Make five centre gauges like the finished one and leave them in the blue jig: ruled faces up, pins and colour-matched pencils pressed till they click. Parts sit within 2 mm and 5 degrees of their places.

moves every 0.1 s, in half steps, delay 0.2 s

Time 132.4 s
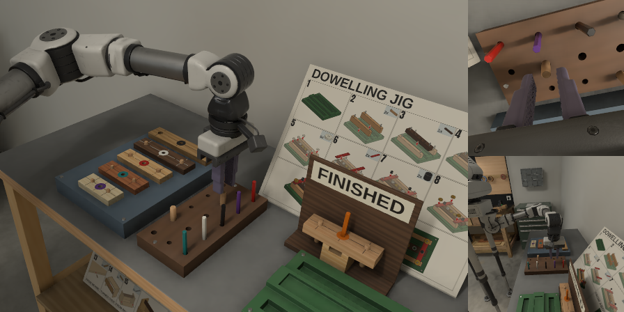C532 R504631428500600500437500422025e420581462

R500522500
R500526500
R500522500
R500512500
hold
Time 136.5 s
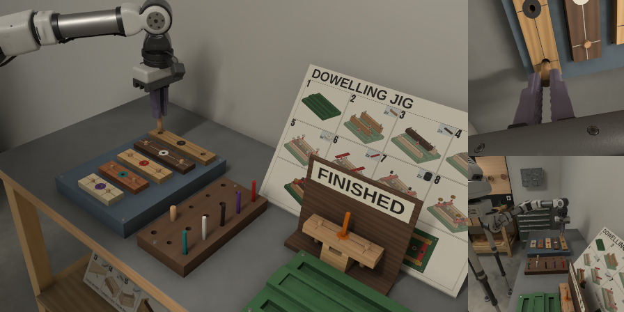C532 R464624487500600500437500422010e377579469

R500504500
R501510499
R500514500
R500514500
R500520500
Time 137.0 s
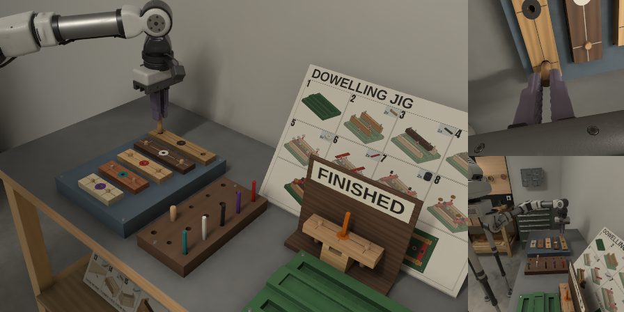C532 R464626487500600500437500422010e377580469

R500528500
R500532500
R500532500
R500526500
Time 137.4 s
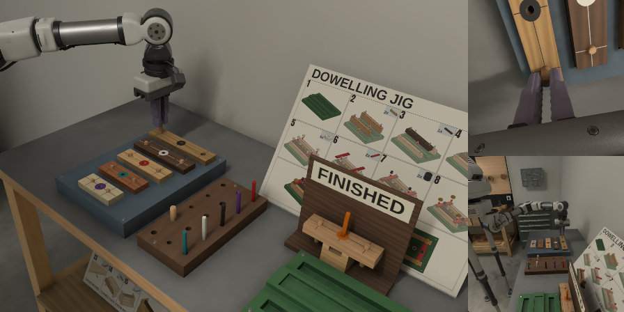C532 R464631487500600500437500422010e376583470

R500518500500500500510
R500508500500500500508
hold
hold
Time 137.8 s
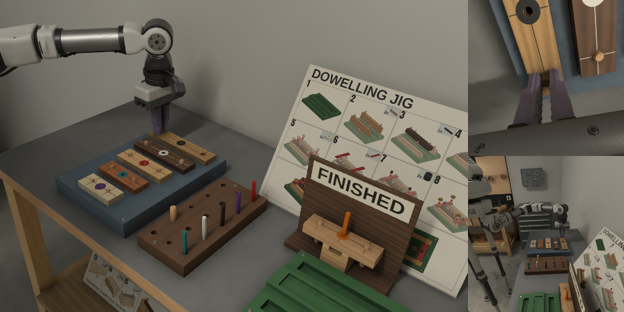C532 R464635487500600500437500422014e376585470

hold
R500490500
R500482500
R500484500
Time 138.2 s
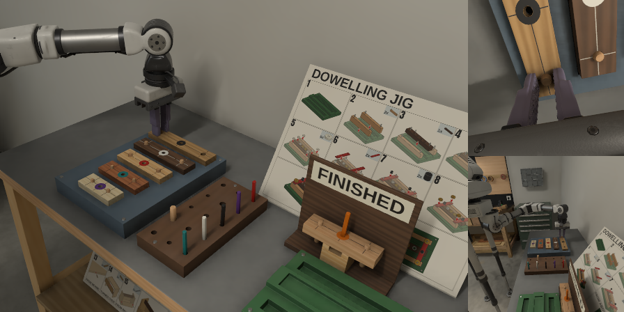C532 R464635487500600500437500422018e376584470

R500492500
hold
hold
R500500500500500500482
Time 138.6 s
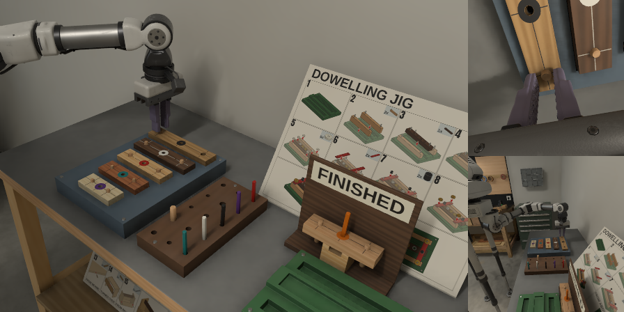C532 R464633487500600500437500422018e376583470

hold
hold
hold
hold
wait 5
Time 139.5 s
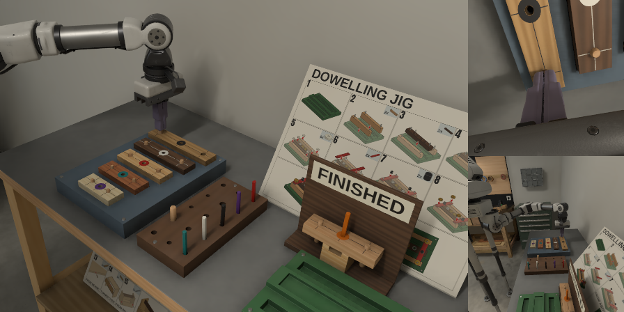C532 R464633487500600500437500422000e376583470

hold
R500508500
R500518500
R501526499
R500530500
R500540500
